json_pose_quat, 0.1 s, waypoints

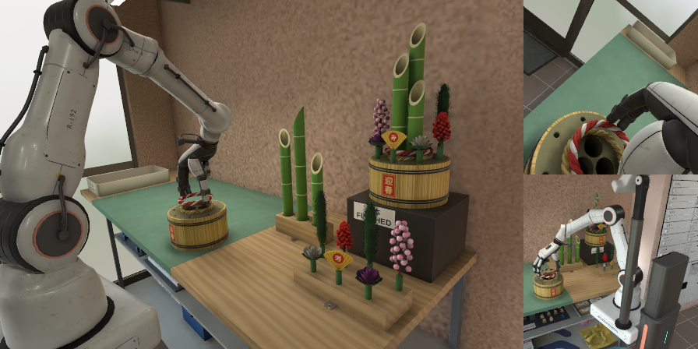R 571 236 161, -1 0 -100, 17 98 -1, 112, tips 21 1 177, 34 134 179, 9 135 178, -14 60 80, -31 59 72. Base. Camera -79 -586 461, 76 61 -23, 61 -79 -7
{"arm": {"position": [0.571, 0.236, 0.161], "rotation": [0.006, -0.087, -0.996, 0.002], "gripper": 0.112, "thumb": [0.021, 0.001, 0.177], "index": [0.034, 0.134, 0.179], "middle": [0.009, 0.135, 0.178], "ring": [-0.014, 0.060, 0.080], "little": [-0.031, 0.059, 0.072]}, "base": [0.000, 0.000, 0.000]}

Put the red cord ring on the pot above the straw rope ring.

{"arm": {"position": [0.571, 0.236, 0.152], "rotation": [0.002, -0.089, -0.996, -0.003], "gripper": 0.097, "thumb": [0.021, 0.009, 0.177], "index": [0.034, 0.132, 0.178], "middle": [0.009, 0.130, 0.178], "little": [-0.030, 0.059, 0.073]}}
